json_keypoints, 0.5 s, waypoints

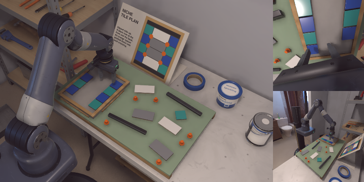R 550 77 856, 0 1 -100, -15 99 1, 60. Base. Camera -158 -632 1917, 52 39 -76, 60 -80 0
{"arm": {"points": [549.8, 75.9, 975.9, 556.5, 37.1, 855.7, 544.2, 116.3, 856.2]}, "base": [0.0, 0.0, 0.000]}

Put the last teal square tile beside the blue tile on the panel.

{"arm": {"points": [585.4, -116.3, 978.3, 602.3, -153.0, 858.4, 569.7, -79.7, 858.2]}, "base": [-0.1, -0.2, 0.000]}
